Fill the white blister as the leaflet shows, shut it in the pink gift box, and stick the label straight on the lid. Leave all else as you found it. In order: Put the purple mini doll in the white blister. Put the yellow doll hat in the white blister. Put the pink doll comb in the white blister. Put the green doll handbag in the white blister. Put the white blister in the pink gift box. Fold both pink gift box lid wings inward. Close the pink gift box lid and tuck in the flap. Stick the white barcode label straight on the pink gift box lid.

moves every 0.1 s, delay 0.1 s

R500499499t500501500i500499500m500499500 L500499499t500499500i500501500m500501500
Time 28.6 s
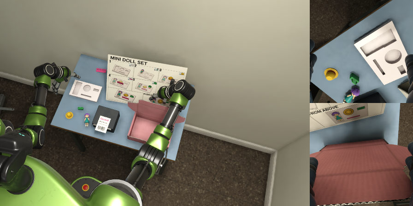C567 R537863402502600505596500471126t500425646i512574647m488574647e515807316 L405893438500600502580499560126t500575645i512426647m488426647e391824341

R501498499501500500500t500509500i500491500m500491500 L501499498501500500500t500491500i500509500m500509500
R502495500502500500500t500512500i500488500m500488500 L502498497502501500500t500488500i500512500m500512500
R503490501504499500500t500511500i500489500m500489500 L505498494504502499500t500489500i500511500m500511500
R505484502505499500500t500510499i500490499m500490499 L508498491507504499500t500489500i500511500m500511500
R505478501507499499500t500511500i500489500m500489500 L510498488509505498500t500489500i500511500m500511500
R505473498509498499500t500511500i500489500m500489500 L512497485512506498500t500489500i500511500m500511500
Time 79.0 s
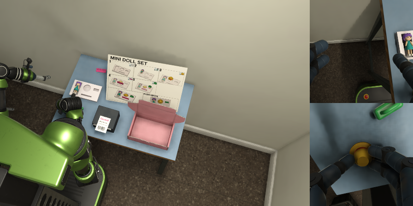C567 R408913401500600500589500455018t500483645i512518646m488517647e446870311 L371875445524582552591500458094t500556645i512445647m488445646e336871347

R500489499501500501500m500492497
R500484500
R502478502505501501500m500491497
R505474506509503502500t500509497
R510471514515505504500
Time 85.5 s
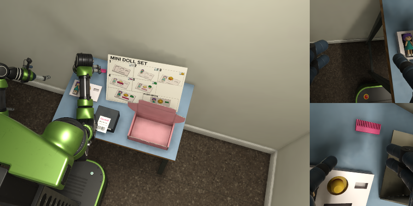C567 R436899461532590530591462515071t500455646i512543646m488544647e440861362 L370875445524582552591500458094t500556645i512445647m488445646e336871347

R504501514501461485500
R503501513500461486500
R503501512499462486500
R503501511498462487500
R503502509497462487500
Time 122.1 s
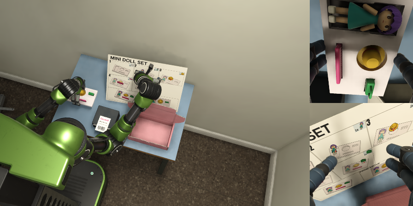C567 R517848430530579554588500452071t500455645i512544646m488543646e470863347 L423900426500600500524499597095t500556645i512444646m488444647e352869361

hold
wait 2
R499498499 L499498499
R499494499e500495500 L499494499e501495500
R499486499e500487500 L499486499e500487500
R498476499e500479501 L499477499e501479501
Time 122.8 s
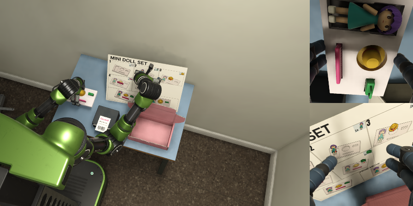C567 R517848430530579554588500452071t500455645i512544646m488543646e471862347 L423899425500600500524500597095t500556645i512444646m488444647e351869360

R498469499e502474502 L499470499e502475501
R498468499e502473502 L499469499e502474501
R499470500e501473502 L499471500e501474501
R499473500e500474500 L499473500e501474501
R499478500e498475498 L499477500e500474500
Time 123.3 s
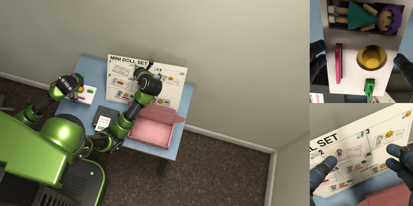C567 R517836430530578554588500452071t500455645i512544646m488543646e471852348 L423887425500600500524500597095t500556645i512444646m488444647e352859361

R498485499e497482497 Le499480499
R498493499
L498498499
hold
hold
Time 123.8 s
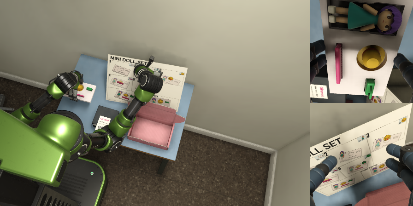C567 R517831430530579554588500452071t500455645i512544646m488543646e470845347 L423882425500600500524500597095t500556645i512444646m488444647e351851360

hold
hold
B499499500
B497495500
B494488500
B490481500
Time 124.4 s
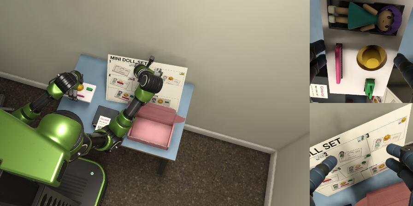C567 R517831430530579554588500452071t500455645i512544646m488543646e471845346 L424882425500600500524500597095t500556645i512444646m488444647e352852360

B485474500
B481468500
B479462501
B476457501
B473452501
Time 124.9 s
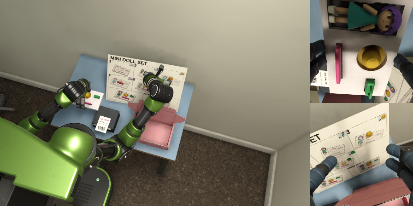C567 R530831418530578554588500452071t500455645i512544646m488543646e483845334 L436882412500600500524500597095t500556645i512444646m488444647e364852347

B471448500
B469445500
B467442501
B466440501
B466439501
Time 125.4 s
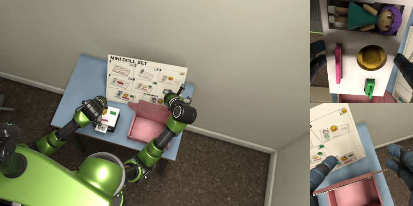C567 R553831395530579554588500452071t500455645i512544646m488543646e507845311 L459882389500600500524500597095t500556645i512444646m488444647e388852324

B465439500
R499499500 B465439500
B466440501
B468442501
B469446501
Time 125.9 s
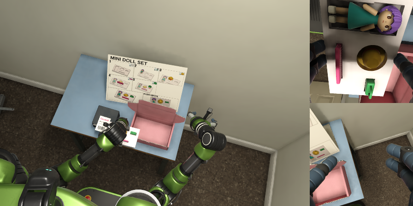C567 R581831368529578555588500453071t500455645i512544646m488543646e534845285 L487882362500600500524500597095t500556645i512444646m488444647e415852297

B471449500
B474453500
B477458501
B480464501
B483470500
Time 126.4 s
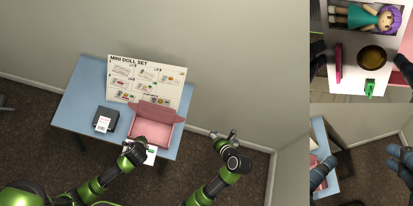C567 R601831348529578555588500453071t500455645i512544646m488543646e556845263 L507882342500600500523500597095t500556645i512444646m488444647e437852275

B486476500
B490482500
B494489500
hold
hold
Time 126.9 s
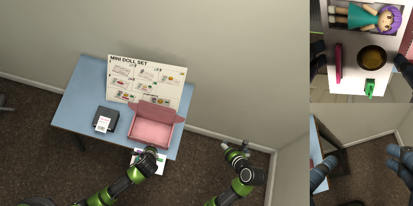C567 R612831337529578555588500453071t500455645i512544646m488543646e566845254 L518882331500600500523500597095t500556645i512444646m488444647e447852266

hold
hold
hold
L500499499
L500500503
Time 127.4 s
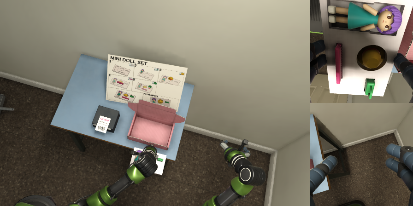C567 R612831337529579555588500453071t500455645i512544646m488543646e566845254 L518882331500600500523500597095t500556645i512444646m488444647e447852266

R498499500 L500502510
L501504520
L502507529500501500500
L504508539
L505510545
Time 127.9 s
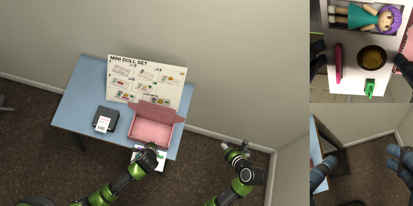C567 R612831337529578555588500453071t500455645i512544646m488543646e566845254 L519883337500600500524500597095t500556645i512444646m488444647e449851268

L506510549501501500500
L506511550
L506511551501502499500
L505511550
L505509546
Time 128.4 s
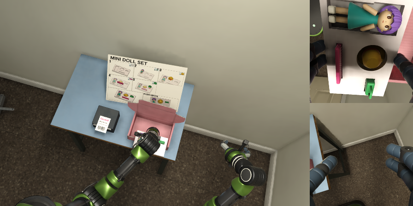C567 R612831337529578555588500453071t500455645i512544646m488543646e566845253 L521888358499600500525500597095t500556645i512444646m488444647e457847280

L504508540501501500500
L503506530
L502504520
L500501510
hold
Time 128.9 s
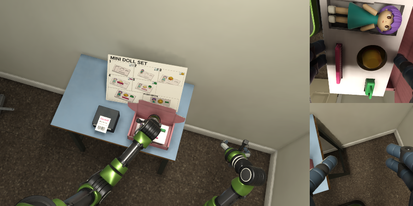C567 R612831337529579555588500453071t500455645i512544646m488543646e566845253 L522892374499600500527500596095t500556645i512444646m488444647e462841291

hold
hold
L499501501
L500504503
L501508506
L501512508
